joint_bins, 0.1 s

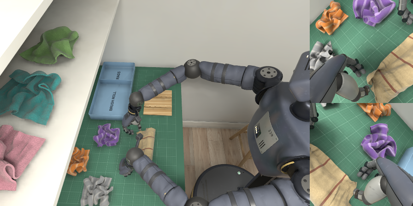R joints 77 28 -94 59 86 -59 19, 645 -186 815, -38 0 -92, 90 24 -37, 30, tips 15 25 124, 23 70 125, 6 70 125, -10 40 66, -22 39 59. L joints 75 13 -92 59 74 -64 42, 626 31 814, -38 -3 -92, -91 16 37, 30, tips 15 -24 124, 24 -69 125, 6 -69 125, -10 -40 66, -21 -39 59. Torso joints 678. Base. Camera 513 447 1840, 3 -63 -78, -100 -4 0

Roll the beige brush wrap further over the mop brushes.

130 131 126 140 119 131 139 101 128 126 128 128 130 128 128 130 128 128 128 128 128 128 128 129 132 127 137 124 129 132 87 128 128 128 128 128 128 128 128 128 128 128 128 128 128 128 128 128 128 128
